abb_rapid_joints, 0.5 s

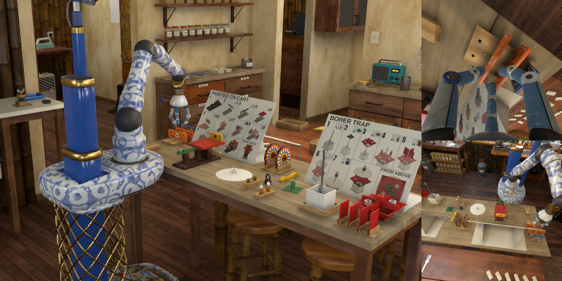R joints -34 33 -14 91 9 59 18, 513 205 100, -2 -1 -100, 100 1 -2, 30, tips 0 -23 147, 19 11 146, -20 12 146. Torso joints 492. Base. Camera -1135 -1701 751, 67 68 -28, 71 -70 1
MoveAbsJ [-34.0,33.0,-13.5,90.7,8.5,58.6,17.6], vmax, fine, tool0;
g_MoveTo 29.6;
Set_thumb [0.0,-23.0,146.9];
Set_index [19.4,11.3,146.3];
Set_middle [-19.8,11.5,146.4];
Set_torso [492.2];
Set_base [0.0,0.0,0.0];

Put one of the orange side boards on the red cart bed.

MoveAbsJ [-35.5,34.3,-14.8,91.0,10.0,56.6,17.3], vmax, fine, tool0;
g_MoveTo 29.7;
Set_thumb [0.0,-23.2,146.9];
Set_index [19.8,11.3,146.1];
Set_middle [-19.9,11.5,146.3];
Set_base [0.0,0.1,0.0];
